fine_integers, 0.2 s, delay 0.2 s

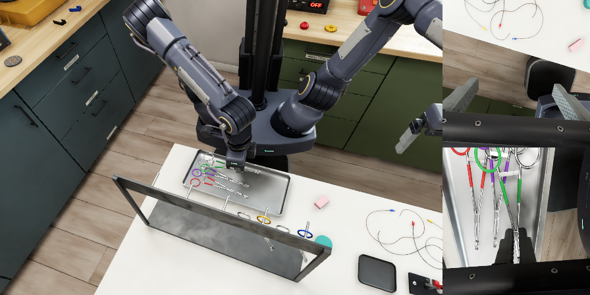R 364 -42 41, 1 6 -100, -99 11 0, 7. L 382 379 218, 0 0 -100, 0 -100 0, 110. Camera 782 -28 730, -57 -9 -82, -12 99 -3
36437,-4189,4121,-20633,23011,614,709,38229,37886,21837,31413,12,-26,11000

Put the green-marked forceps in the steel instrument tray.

36358,-4210,1917,-20646,23023,614,18,38262,37896,21809,31419,15,-16,11000
